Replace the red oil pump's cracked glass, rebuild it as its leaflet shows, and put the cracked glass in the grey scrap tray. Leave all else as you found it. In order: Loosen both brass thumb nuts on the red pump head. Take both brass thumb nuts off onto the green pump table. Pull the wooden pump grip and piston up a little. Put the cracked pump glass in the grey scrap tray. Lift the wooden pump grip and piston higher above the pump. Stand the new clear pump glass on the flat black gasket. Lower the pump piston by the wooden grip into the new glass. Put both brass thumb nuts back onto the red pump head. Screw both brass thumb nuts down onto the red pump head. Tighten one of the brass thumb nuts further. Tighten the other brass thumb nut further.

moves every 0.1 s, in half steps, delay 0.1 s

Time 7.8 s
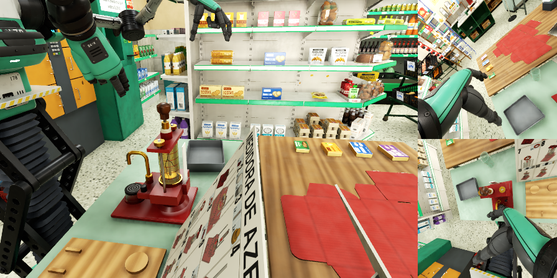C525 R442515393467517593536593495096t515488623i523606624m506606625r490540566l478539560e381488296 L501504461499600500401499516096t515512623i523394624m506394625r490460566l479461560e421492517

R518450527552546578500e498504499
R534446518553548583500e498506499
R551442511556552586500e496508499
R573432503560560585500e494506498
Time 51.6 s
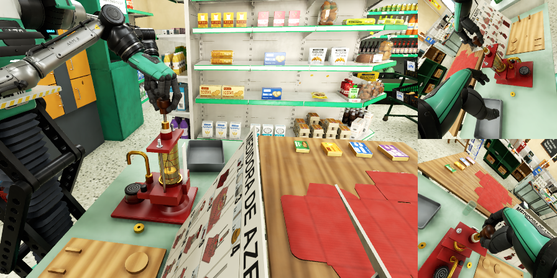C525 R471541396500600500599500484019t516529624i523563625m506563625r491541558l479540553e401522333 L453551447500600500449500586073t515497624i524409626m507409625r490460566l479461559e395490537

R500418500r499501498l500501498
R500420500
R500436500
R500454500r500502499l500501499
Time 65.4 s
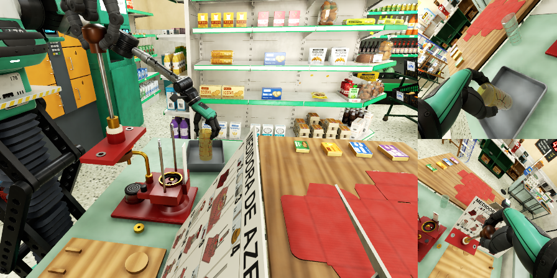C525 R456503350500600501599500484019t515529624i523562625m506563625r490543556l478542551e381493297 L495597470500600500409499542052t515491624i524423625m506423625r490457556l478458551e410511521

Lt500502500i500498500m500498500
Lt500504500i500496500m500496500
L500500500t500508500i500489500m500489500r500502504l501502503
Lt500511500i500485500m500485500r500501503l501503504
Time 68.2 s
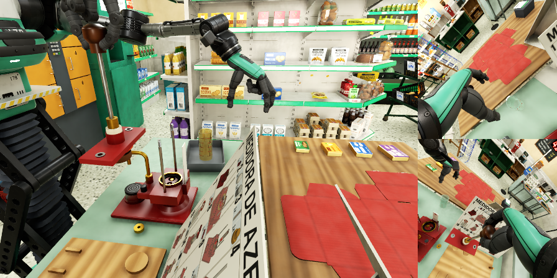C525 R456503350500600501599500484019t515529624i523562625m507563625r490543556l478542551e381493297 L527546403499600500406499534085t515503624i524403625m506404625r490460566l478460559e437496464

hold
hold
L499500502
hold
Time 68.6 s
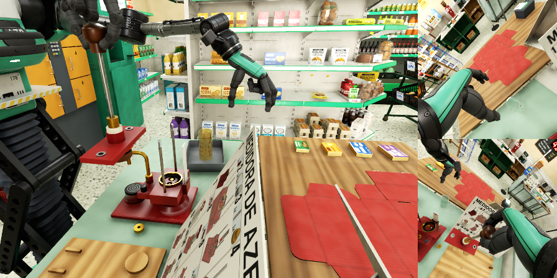C525 R456503350500600501599500484019t515529624i523562625m507563625r490543556l478542551e381493297 L527546404499600500406499534085t515503624i524403625m506404625r490460566l478460559e437496464

hold
L499502502
R497494501e506502502 L499508502e498518499
Re510508503 L500514500e499534497
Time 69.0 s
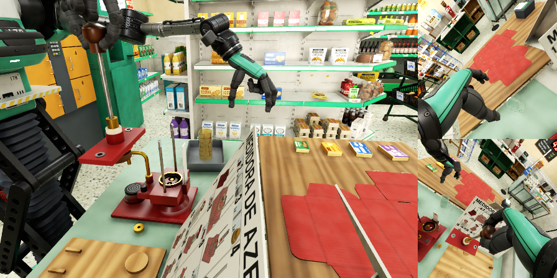C525 R455502350500600501599500484019t515529624i523562625m507563625r490543556l478542551e381493297 L527547404500600500406500533085t515503624i524403625m506404625r490460566l478460559e437497464

Re513514504 L498524499e499544497
R500492500e517518506 L500526500e498546499
Re519518506 L500530500e498550499
Rt501510498e523524507 L498536499e501556498
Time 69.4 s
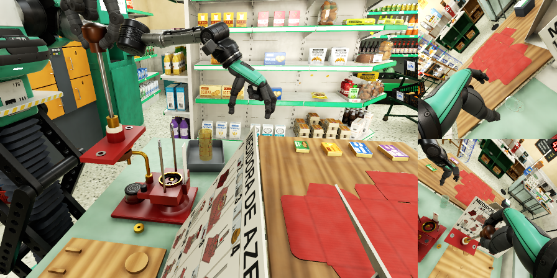C525 R456502350500600501599500484019t515529624i523562625m507563625r490543556l478542551e384497298 L527553404499600500406499533085t515503624i524403625m506404625r490460566l478460559e437506463

Re525526508 L498540499e500560500
Re527526509 L500540500e502562501
Re527524509 L500542500e502562501
Re527524509 L499542502e502562501
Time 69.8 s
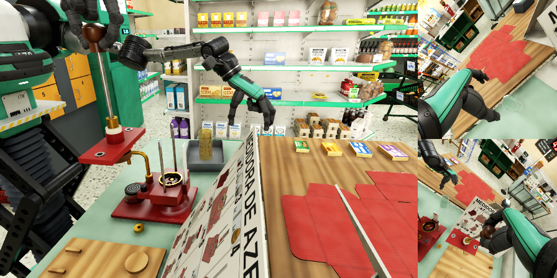C525 R456503350500600501599500484019t515528624i523562625m507563625r490543556l478542551e388503299 L527562403499600500406499533085t515503624i524403625m506404625r490460566l478460559e437519463

R497494501498500499500e527522509 L499536502e502560501
Re525520508 L497536501e502558501
Re522518509 L498534499e502552501
Re518514508 L498526499e501546498
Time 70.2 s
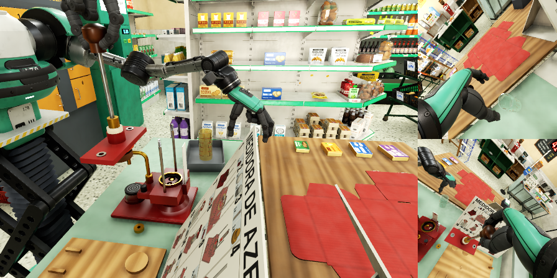C525 R455502350500600500599500484019t515529624i523562625m507563625r490543556l478542551e393508301 L527570404499600500406499533085t515503624i524403625m506404625r490460566l478460559e437531463

R500496500e515512507 L498520499e499538496
Re511508504 L499516502e499530496
R499498502 Le497522495
hold
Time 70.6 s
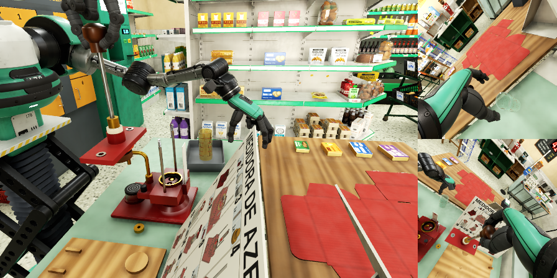C525 R456502350500600500599500484019t515529624i523562625m507563625r490543556l478542551e395510301 L527574404499600500406499533085t515503624i524403625m506404625r490460566l478460559e437538462

R497496501
hold
hold
hold
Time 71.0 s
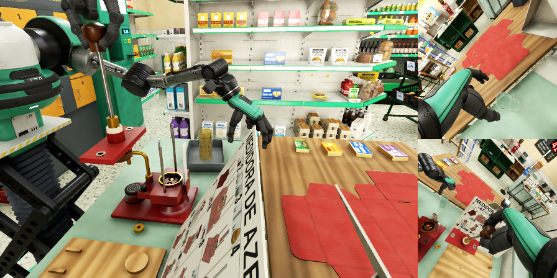C525 R455502350500600500599500484019t515529624i523562625m507563625r490543556l478542551e395510302 L527574404499600500406499533085t515503624i524403625m506404625r490460566l478460559e437538462

hold
hold
hold
hold
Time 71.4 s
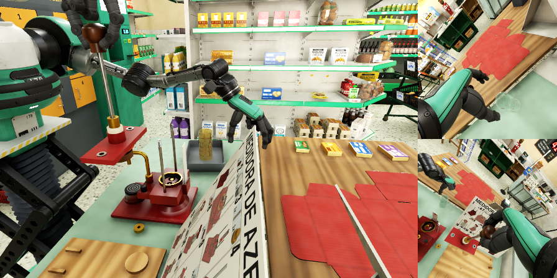C525 R456502350500600500599500484019t515529624i523562625m507563625r490543556l478542551e395510301 L527574404499600500406499533085t515503624i524403625m506404625r490460566l478460559e437538462

L496520501t500497500i500503500m500503500
L494542500t501495501m500502500
L494566500501500498500t500498500
L494574500499500497500t500496500i499502500m500502500
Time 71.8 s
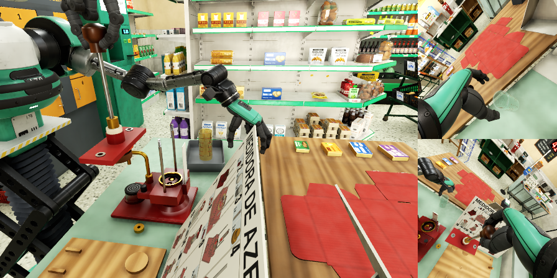C525 R456503350500600500599500484019t515529624i523562625m507563625r490543556l478542551e395510301 L526581403500600500406500533079t515500625i524406625m506406625r490460566l478460559e436541462

L496574501t500489501i499506501m500506500r500500497l501500498
L498562499t500499500i500502500m500501500r500500499l500501500
L498552499t500503500i500499500r500500501
L497542501
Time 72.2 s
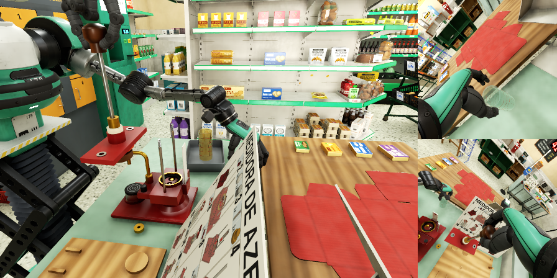C525 R456503350500600500599500484019t515529624i523562625m507563625r490543556l478542551e395510301 L526595403500600500406500533073t515496625i524409626m506408625r490460565l478461559e434545461

L497526501r500500501
hold
hold
Li500502500m500503500
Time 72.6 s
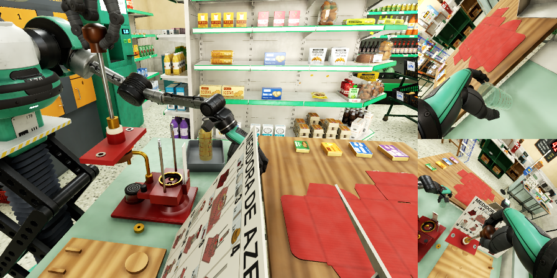C525 R456503350500600500599500484019t515529624i523562625m507563625r490543556l478542551e395510301 L526598403500600500406500534077t515499625i523407626m506407625r490460566l478461559e433546460

Lt500498500i500504500m500505500
Li500504500m500505500
Li500504500m500505500
Lt500498500i500504500m500505500
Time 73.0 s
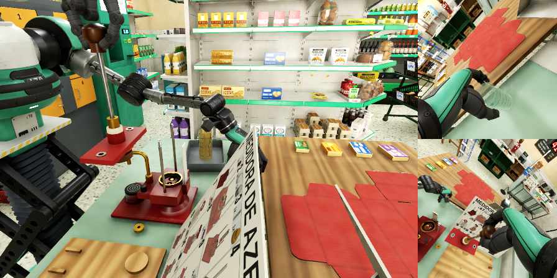C525 R456503350500600500599500484019t515529624i523562625m507563625r490543556l478542551e395510301 L526598403500600500406500533070t515497625i523412626m506412625r490460566l478461559e433546461

Li500504500m500505500
Lt500498500i500504500m500505500
Lt500498500i500504500m500505500
Li500504500m500505500
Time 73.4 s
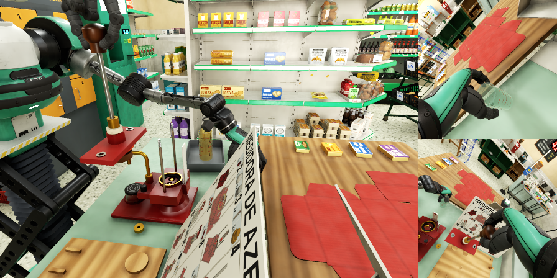C525 R456503350500600500599500484019t515529624i523562625m507563625r490543556l478542551e395510301 L526598403500600500406501533063t515495625i523417626m506419625r490460566l478461559e433546461

Lt500498500i500505500m500505500
Lt500498500i500505500m500505500
Li500505500m500505500
Lt500497500i500505500m500499500
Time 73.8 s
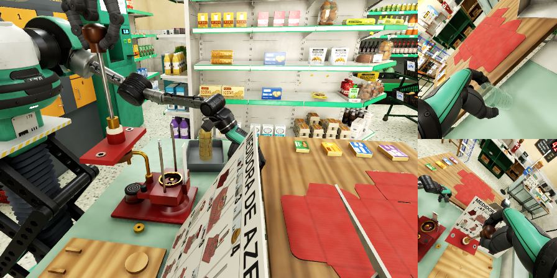C525 R456503350500600500599500484019t515529624i523562625m507563625r490543556l478542551e395510301 L526598403501600500406501533055t515493625i523422626m506424626r490460566l478461559e433546461

Li500505500m500498500
Lt500501500i500501500m500501500
Lt500495500i500504499m500506499r500500499l501499500
Lt501487499i499507499m500509498r500500497l501499498
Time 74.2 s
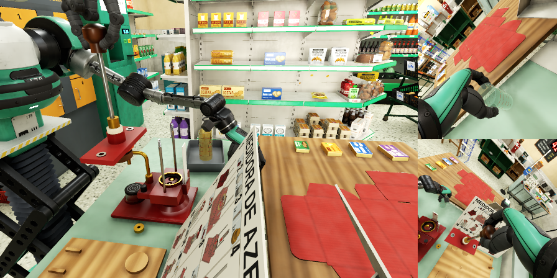C525 R456503350500600500599500484019t515529624i523562625m507563625r490543556l478542551e395510301 L526598403501600500406501533054t515493625i524424626m506425625r490460566l478461559e433546461

Lt501481498i499509498m500510497
L500496500r500500497l501500497
L500486500t500481498i499511498m500511497r500500497
L498472499r500500497l501500498
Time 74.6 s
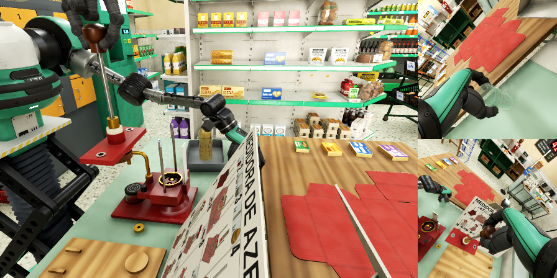C525 R456503350500600500599500484019t515529624i523562625m507563625r490543556l478542551e395510301 L526598403500600500406500533050t515491625i523425625m506426625r490460562l479461556e433546460

L497452501r500500497l500500498
L496434501r500500497l500500498
L489414503
L484406503t501480498r500499497l500499498
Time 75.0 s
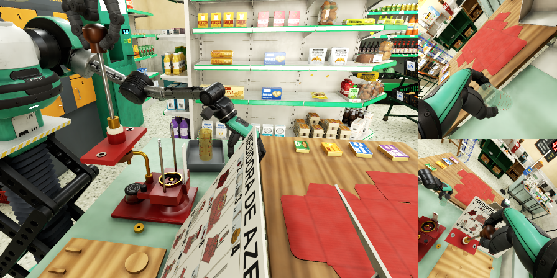C525 R456503350500600500599500484019t515529624i523562625m507563625r490543556l478542551e395510301 L525585403501600500406501533050t515492625i524426625m506426625r490460559l479461554e434545463

L484420503
Rt502510498m499494498 L489442503
L493470502r500499499l500499499
hold
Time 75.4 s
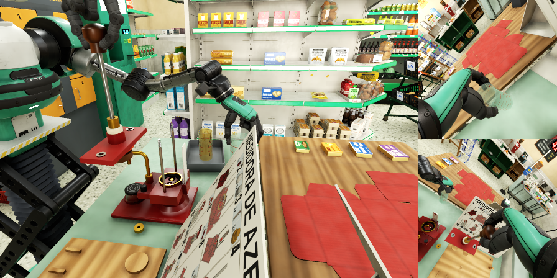C525 R456503350500600500599500484019t516529624i523562625m506563625r490543556l478542551e395510301 L523573404501600500406501533050t515492625i524426625m506426625r490459557l479459552e436543465

hold
Lr499499499l500499499
hold
hold
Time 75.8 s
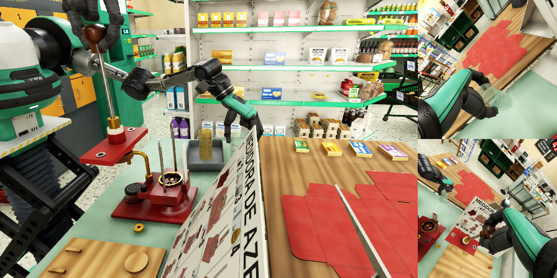C525 R456503350500600500599500484019t516528624i523562625m506563625r490543556l478542551e395510301 L523573404500600500406501533050t515492625i524426625m506426625r490458556l478458551e436542465

L496496501
Rt500511497
L497496501
hold
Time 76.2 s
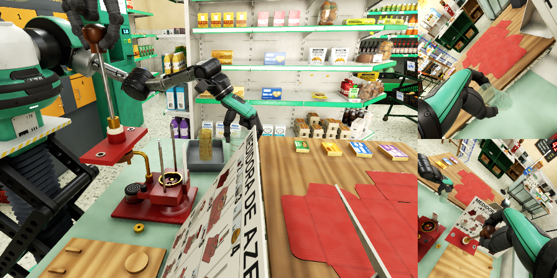C525 R456503350500600500599500484019t516529624i523562625m506563625r490543556l478542551e395510301 L523573404501600500406501533050t515492625i524426625m506426625r490458556l478458551e436543466

hold
hold
hold
R498496499 L498494499
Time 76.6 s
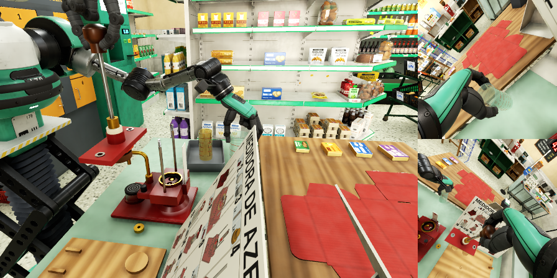C525 R456503350500600500599500484019t516529624i523562625m506563625r490543556l478542551e395510301 L523573404500600500406501533050t515492625i524426625m506426625r490458556l478458551e436543465

Rt499510497e496496499 L498488499e497492495
R497498501e492492498 L497480501e494486492
R497496501e489486496 L497474501e493478489
Re485484495 L497472501e493472489
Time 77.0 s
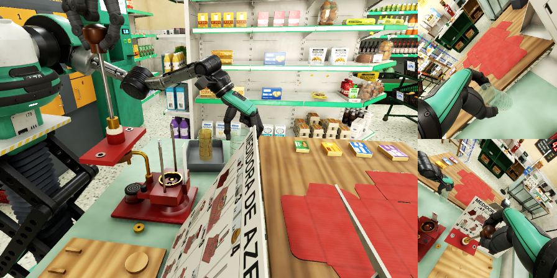C525 R456503350500600500599500484019t515529624i523562625m506563625r490543556l478542551e394509301 L523570404500600500406500533050t515492625i524426625m506426625r490458556l478458551e435540464

Re483480494 L499464502e491466489
Re481478494 L498460499e491460489
Re479474493 L498458499e491456489
Re477474493 L497456501e491454489
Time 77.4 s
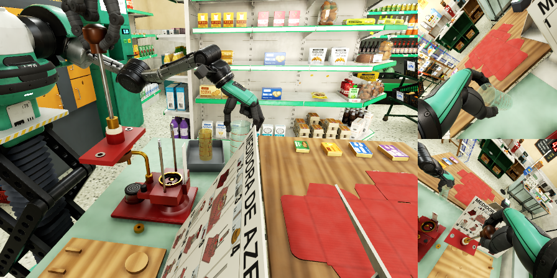C525 R456503350500600500599500484018t515529624i523562625m506563625r490543556l478542551e390505300 L523562404500600500406501533050t515492625i524426625m506426625r490458556l478458551e433532462

Re477472493 L497456501e491454489
Re477472493 L497456501e493454489
Re479472493 L499458502e493454489
R497496501e479470493 L500458500e492454491
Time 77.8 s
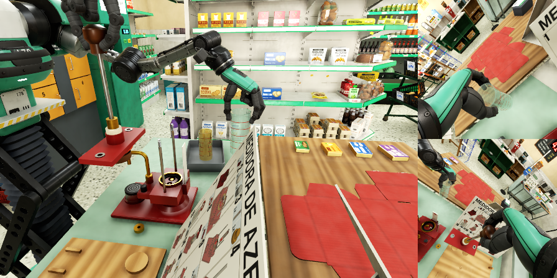C525 R456503350500600500599500484018t515529624i523562625m506563625r490543556l478542551e385499298 L523553404500600500406500533050t515492625i524426625m506426625r490458556l478458551e431523460

Re483472494 L498462499e494458492
R497494501e485476495 L497466501e494464492
Re489480496 L497472501e494472492
Re490482497 L498478499e496478492
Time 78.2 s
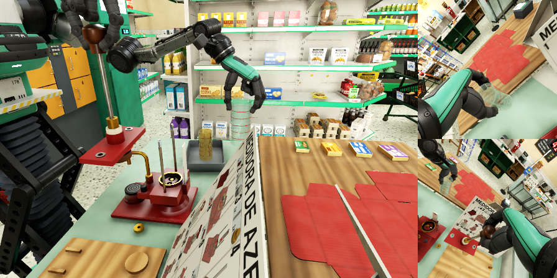C525 R456503350500600500599500484018t515529624i523562625m506563625r490543556l478542551e382494297 L523546404500600500406500533050t515492625i524426625m506426625r490458556l478458551e430515458

L499486502e497486495
L499490502e497494495
Le499500496
hold
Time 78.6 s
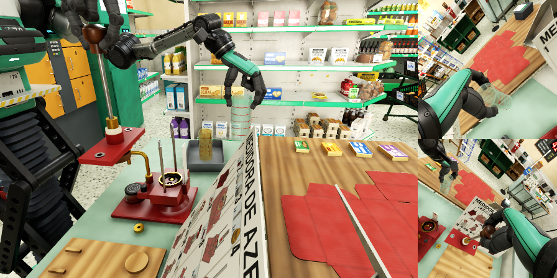C525 R456503350500600500599500484018t515529624i523562625m506563625r490543556l478542551e380492297 L523545404500600500406500533050t515492625i524426625m506426625r490458556l478458551e429513457

hold
hold
Rt501509498m500494497
hold
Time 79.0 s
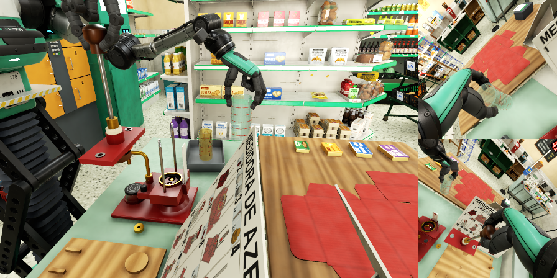C525 R456503350500600500599500484018t515529624i523562625m506563625r490543556l478542551e381493297 L523545404500600500406500533050t515492625i524426625m506426625r490458556l478458551e430513457

hold
hold
hold
L492488499500504500500
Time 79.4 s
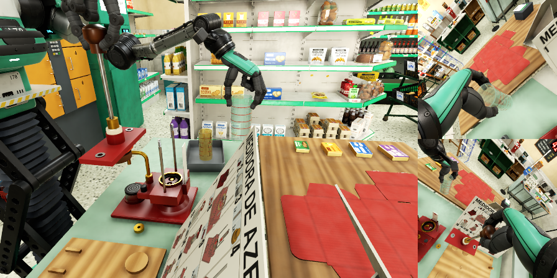C525 R456503350500600500599500484019t515529624i523562625m506563625r490543556l478542551e381493297 L523545404500600500406500533050t515492625i524426625m506426625r490458556l478458551e430513457

L484480499500508500500
L472468497500514500500
L458458494500518500500e498512525
L442454491500524500500e501510542
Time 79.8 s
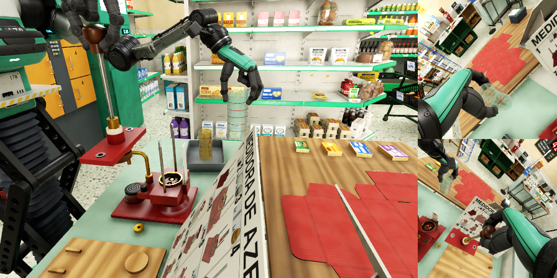C525 R456503350500600500599500484019t515529624i523562625m506563625r490543556l478542551e381493297 L518540403501600500409501542050t515492625i524426625m506426625r490458556l478458551e429516460

L428454489500530500500e503506556
L410456485501538503500e502502564
L398460483501542503500e497506554
L390470483501542503500e489518541
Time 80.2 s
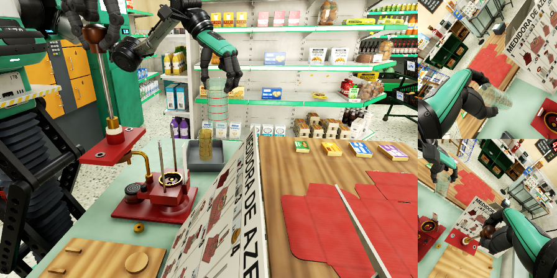C525 R456503350500600500599500484019t515529624i523562625m506563625r490543556l478542551e381493297 L501531400501600500422501563050t515492625i524426625m506426625r490458556l478458551e429517472

L388482482499540502500e482526530
L396502483499534502500
L410518485499530502500
L428536489501524504500
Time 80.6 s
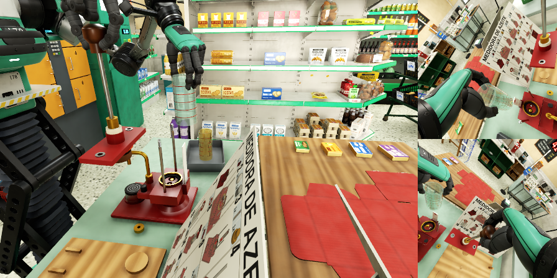C525 R456503350500600500599500484019t515529624i523562625m506563625r490543556l478542551e381493297 L480531397502600500440501580050t515492625i524426625m506426625r490458556l478458551e424524477

L442546490501520503500
L460560493499514502500
L474572496499510502500
L487582500
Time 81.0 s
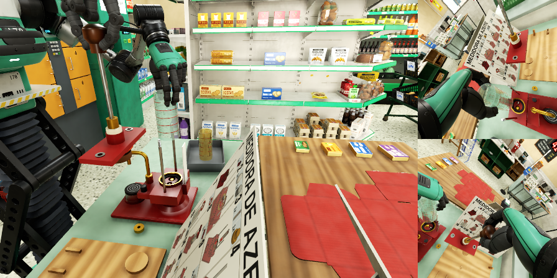C525 R456503350500600500599500484019t515529624i523562625m506563625r490543556l478542551e381493297 L471543395500600500449500586050t515492625i524426625m506426625r490458556l478458551e419530481

L496586501
L499582502
L498574499
L497562501
